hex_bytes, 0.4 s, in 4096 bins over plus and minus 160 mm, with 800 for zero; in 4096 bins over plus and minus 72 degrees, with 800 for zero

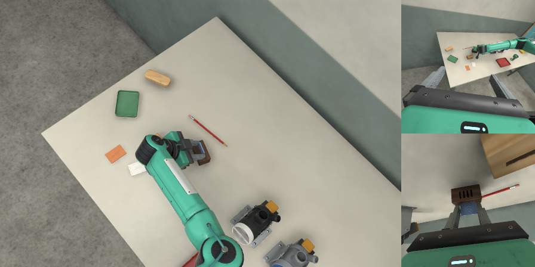R 83 1193 449, 69 67 28, -38 0 92, 39. L -524 805 439, 84 52 16, 24 -9 -97, 110. Camera 2052, 7 92 39, 100 -8 0

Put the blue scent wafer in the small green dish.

7447FA759800800800BF0800800800800800800000
